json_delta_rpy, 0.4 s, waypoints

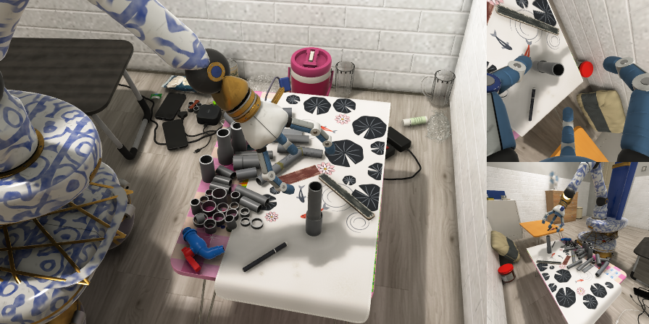R 662 44 513, 63 4 -78, 46 -83 32, 101, tips 0 -59 147, 50 29 147, -51 30 147. Camera 753 -681 1236, -19 69 -70, 98 21 -6

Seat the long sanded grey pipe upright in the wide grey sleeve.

{"arm": {"position": {"x": -27.1, "y": -1.7, "z": 23.2}, "rotation": {"roll": 0.0, "pitch": 0.2, "yaw": 0.0}, "grip": 0.73, "thumb": {"thumb_x": 0.0, "thumb_y": -1.0, "thumb_z": -0.1}, "index": {"index_x": 1.2, "index_y": 0.9, "index_z": -0.1}, "middle": {"middle_x": -1.3, "middle_y": 0.9, "middle_z": -0.1}}}
